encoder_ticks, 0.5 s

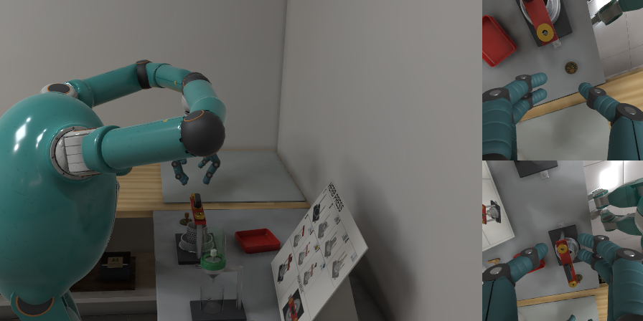R joints 106 81 -65 133 115 -93 -76, 315 -200 1078, 1 0 -100, -90 44 -1, 38, tips 0 -28 145, 12 27 147, -12 27 147. L joints 102 51 -68 110 -79 94 -138, 406 73 1027, 0 0 -100, -77 64 0, 40, tips 0 30 145, 12 -28 147, -12 -28 146. Torso joints 468. Base. Camera -222 -1668 1655, 39 86 -32, 92 -40 5
3250,2973,1312,3566,3358,993,1185,38,0,-28,145,12,27,147,-12,27,147,3210,2624,1272,3298,1146,3116,480,40,0,30,145,12,-28,147,-12,-28,146,468,0,0,2048

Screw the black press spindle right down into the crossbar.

done
